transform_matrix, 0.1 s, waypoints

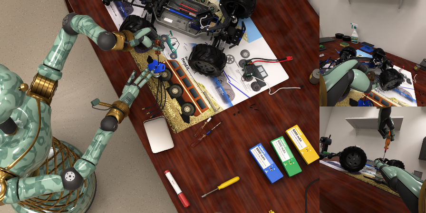R 333 321 775, -21 69 -69, 58 66 48, 25, tips 46 87 63, 22 120 81, 3 129 85. L 421 396 960, 79 -7 -61, 3 -99 15, 0, tips 13 -35 103, 15 -42 104, 6 -39 51. Camera 682 -334 2443, -13 34 -93, 95 31 -2
right matrix: -0.785 0.582 -0.214 0.333 0.297 0.656 0.694 0.321 0.544 0.481 -0.688 0.775; gripper: 0.025; thumb: 0.046 0.087 0.063; index: 0.022 0.120 0.081; middle: 0.003 0.129 0.085
left matrix: 0.613 0.028 0.790 0.421 0.136 -0.988 -0.070 0.396 0.779 0.150 -0.609 0.960; gripper: 0.000; thumb: 0.013 -0.035 0.103; index: 0.015 -0.042 0.104; middle: 0.006 -0.039 0.051

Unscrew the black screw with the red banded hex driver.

right matrix: -0.782 0.585 -0.216 0.333 0.299 0.656 0.693 0.321 0.547 0.477 -0.688 0.775; gripper: 0.023; middle: 0.002 0.127 0.088
left matrix: 0.624 -0.131 0.770 0.421 0.035 -0.980 -0.195 0.395 0.780 0.149 -0.607 0.960; thumb: 0.015 -0.058 0.092; index: 0.017 -0.026 0.096; middle: 0.005 -0.038 0.053
